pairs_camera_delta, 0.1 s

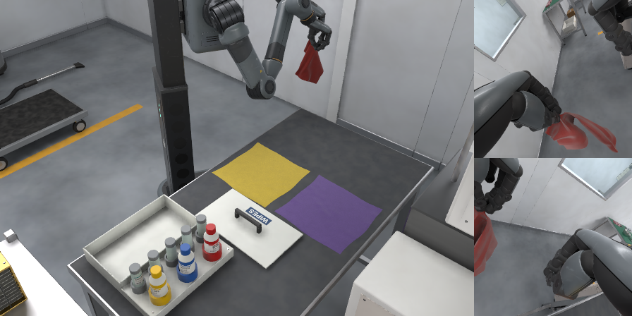R 336 -458 1836, 1 78 63, 98 -12 13, 0, tips 15 38 120, 23 45 123, 6 44 121, -13 40 63. L 341 -560 1968, 1 78 62, -99 -10 13, 0, tips 15 -42 123, 24 -52 124, 6 -50 125, -14 -43 56. Base. Camera 1039, 0 -78 -63

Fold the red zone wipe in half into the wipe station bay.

R: grip=+4 thumb thumb_x=+0 thumb_y=-4 thumb_z=+3 index index_x=+1 index_y=+8 index_z=+3 middle middle_x=+0 middle_y=+8 middle_z=+4 ring ring_x=+0 ring_y=+0 ring_z=+4 | L: thumb thumb_x=+7 thumb_y=-32 thumb_z=-17 index index_x=-1 index_y=+14 index_z=-6 middle middle_x=+0 middle_y=+15 middle_z=-9 ring ring_x=+0 ring_y=+0 ring_z=+0 | base forward=+0 left=+0 turn_left=+0.0
